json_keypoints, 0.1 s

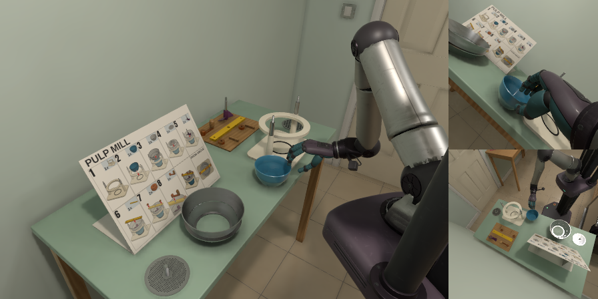R 474 55 90, 28 45 -85, 44 72 53, 31, tips 15 24 125, 21 70 126, 4 70 126, -12 71 122, -27 73 109. Base. Camera -265 530 719, 80 -23 -56, -27 -96 1
{"arm": {"points": [440.6, 0.7, 192.0, 462.7, 36.5, 76.8, 485.5, 73.5, 104.1], "thumb": [15.3, 23.7, 124.5], "index": [20.9, 70.0, 125.8], "middle": [3.6, 70.1, 125.9], "ring": [-12.4, 71.2, 121.8], "little": [-27.3, 73.4, 109.4]}, "base": [0.0, 0.0, 0.000]}

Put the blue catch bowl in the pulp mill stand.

{"arm": {"points": [445.3, 9.0, 166.3, 467.6, 44.9, 51.1, 490.4, 81.7, 78.3], "thumb": [15.0, 23.8, 124.3], "index": [21.0, 69.8, 125.7], "middle": [4.0, 70.0, 125.5], "ring": [-12.5, 71.4, 121.8], "little": [-27.2, 73.2, 109.4]}}
